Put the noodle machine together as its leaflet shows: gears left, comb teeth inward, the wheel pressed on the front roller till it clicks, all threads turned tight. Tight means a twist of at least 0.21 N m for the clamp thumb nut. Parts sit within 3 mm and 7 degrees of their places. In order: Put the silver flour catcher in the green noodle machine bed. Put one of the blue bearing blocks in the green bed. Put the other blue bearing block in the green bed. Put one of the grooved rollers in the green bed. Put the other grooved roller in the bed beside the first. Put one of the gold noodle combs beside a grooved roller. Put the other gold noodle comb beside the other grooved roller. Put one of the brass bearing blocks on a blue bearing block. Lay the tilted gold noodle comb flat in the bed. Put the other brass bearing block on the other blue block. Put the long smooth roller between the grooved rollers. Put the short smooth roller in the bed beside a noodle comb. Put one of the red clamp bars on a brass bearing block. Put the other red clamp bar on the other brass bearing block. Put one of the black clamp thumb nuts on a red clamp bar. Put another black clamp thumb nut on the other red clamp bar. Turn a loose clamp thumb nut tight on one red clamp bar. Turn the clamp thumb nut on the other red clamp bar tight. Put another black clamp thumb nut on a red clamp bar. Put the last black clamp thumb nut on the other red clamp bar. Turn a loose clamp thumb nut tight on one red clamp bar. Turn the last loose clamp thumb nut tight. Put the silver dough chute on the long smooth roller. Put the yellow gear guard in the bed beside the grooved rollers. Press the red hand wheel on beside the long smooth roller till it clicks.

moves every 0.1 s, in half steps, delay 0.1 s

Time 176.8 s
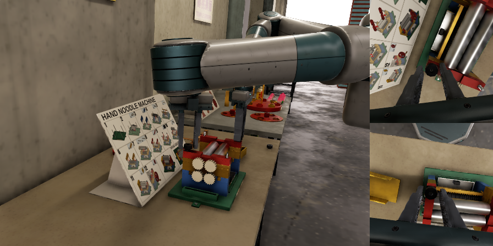C516 R552584503500600500472500404036e588483572 L506584474500600500598500522036e499512390

R503498500500364500500 L503496500500368500500
R503498500500364500500 L503498500500364500500e499502504
R503498500500364500500 L502498501500362500500
R502498501500364500500e500508503 L502498501500362500500
R504498501500364500500 L504496501500364500500
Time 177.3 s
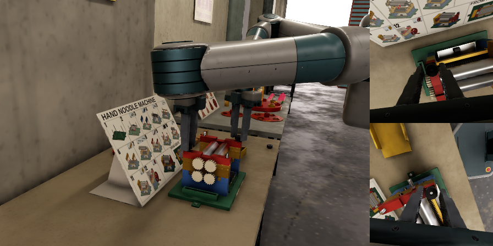C516 R552584503500600500568500426036e588485574 L506584474500600500538500592036e499513390

R503498500500364500500 L504496501500364500500
R503500500500362500500 L503498500500364500500
R503498500499362502500e500512503 L503498500500364500500
R502498501499364502500 L503498500500364500500
R503498500500364500500 L504498501500364500500
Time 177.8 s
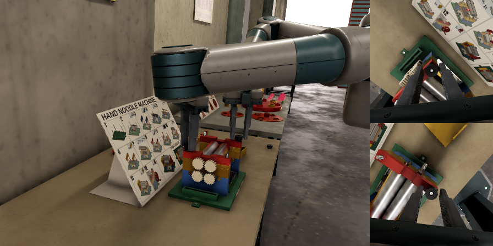C516 R552584503500600500598500521036e588487574 L506584474500600500440500580036e499515390

R503498500500364500500 L504498501500362500500
R503498500500364500500e498508499 L503498500500362500500e500504500
R503498500500364500500 L503498500502364501500
R503498500500364500500 L503498500500364500500
R503498500500362500500e497508497 L503498500500364500500
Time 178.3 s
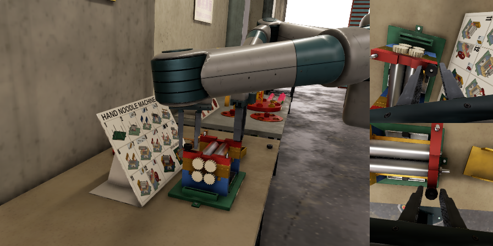C516 R552584503500600500533500594036e589488575 L506584474500600500401500489036e500517390

R503500500500362500500 L502498501500364500500
R503498500500364500500 L502498501499364502500
R503498500500368500500e498504499 L503498503499364502500
R502498501500406500500 L504498501500362500500
R502498501502450501500 L504498501500362500500e500506503
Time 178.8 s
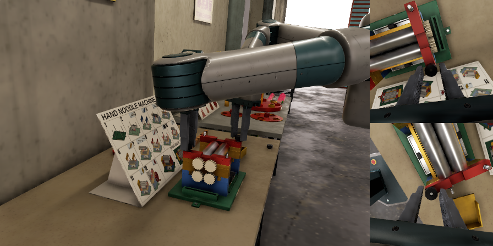C516 R552584503501600500436501577036e588489575 L506584474500600500458500409036e500519390

R503498500 L503498500500364500500
R503498500499496502500 L503496500500364500500
L503498500500364500500
L503498500500364500500
R504498501500500500500 L503498500500392500500
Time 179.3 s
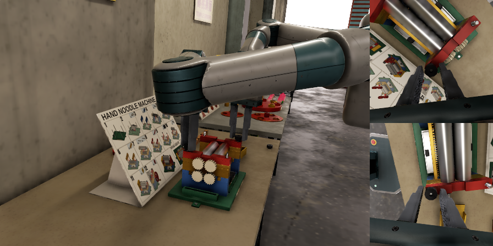C516 R552584503500600500420500560036e588489575 L506584474500600500557500418036e500521390

L503498500500436500500
hold
hold
hold
R503498500500500500464 L503498500499502502464
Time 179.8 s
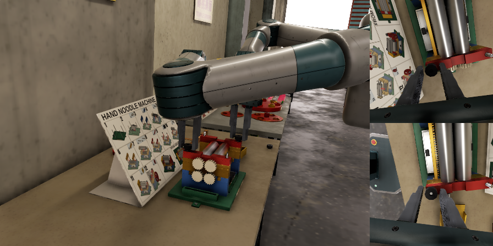C516 R552584503501600500420500560036e588489575 L506584474500600501589500454036e501523390

L503498500499506502500
L503498500500516500500
L503498500500552500500e497488503
L503498500500594500500
L503498500500624500500
